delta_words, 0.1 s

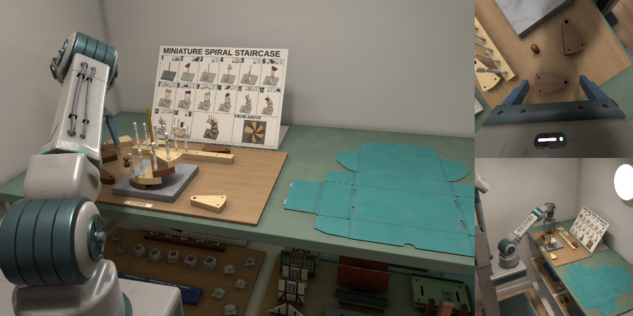R -404 455 1027, 29 91 -30, -72 0 -69, 104. Camera 511, -1 44 90, 100 3 0

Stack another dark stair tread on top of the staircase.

R away 2 tipaway 0 open 1
